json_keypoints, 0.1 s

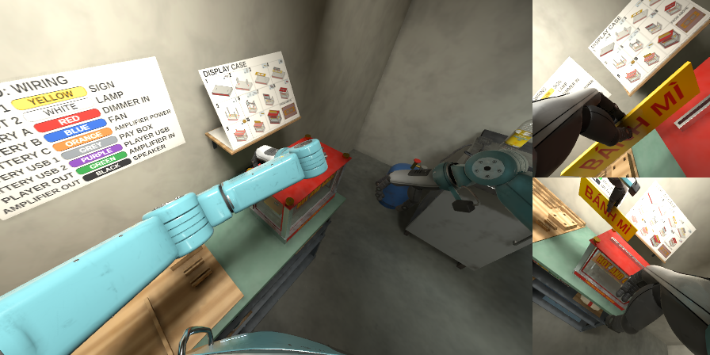R 439 -357 368, 0 0 -100, 77 64 0, 38, tips 15 20 124, 21 73 125, 4 74 125. L 537 10 393, 22 21 -95, -69 -66 -30, 1, tips 15 -38 124, 22 -53 126, 4 -55 125. Base. Head 0 45. Camera 96 1 804, 71 0 -70, 0 -100 0
{"right": {"points": [439.3, -357.3, 487.8, 416.7, -376.0, 367.9, 461.1, -338.7, 367.8], "thumb": [15.1, 20.4, 124.0], "index": [20.8, 73.0, 125.1], "middle": [4.5, 73.9, 124.9]}, "left": {"points": [511.3, -15.3, 507.4, 530.3, 2.6, 389.8, 544.7, 16.4, 396.1], "thumb": [15.5, -38.1, 124.4], "index": [21.9, -53.5, 125.7], "middle": [3.7, -54.5, 125.4]}, "base": [0.0, 0.0, 0.000], "head": [0.001, 0.780]}

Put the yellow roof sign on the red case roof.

{"right": {"points": [439.7, -358.0, 487.4, 417.0, -376.7, 367.5, 461.6, -339.2, 367.4], "thumb": [14.5, 20.5, 124.0], "index": [20.7, 72.9, 125.1]}, "left": {"points": [511.7, -16.1, 507.7, 530.9, 2.3, 390.3, 544.8, 15.4, 396.3], "thumb": [17.5, -54.1, 118.9], "index": [20.4, -42.1, 121.0], "middle": [4.4, -49.3, 123.0]}, "base": [41.4, -41.2, -0.002], "head": [0.003, 0.779]}
